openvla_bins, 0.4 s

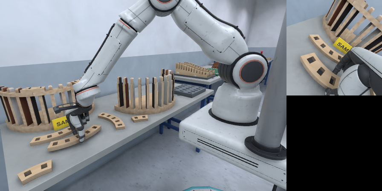R -319 197 725, 2 95 31, -70 -21 68, 27, tips 21 32 177, 21 98 178, 9 62 93, -14 58 83, -30 58 75. Base. Camera 402, -2 -95 -31

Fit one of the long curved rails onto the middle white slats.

163 81 133 128 128 128 24 128 128 128 128 128 128 128 130 126 128 130 127 127 129 126 128 128 128
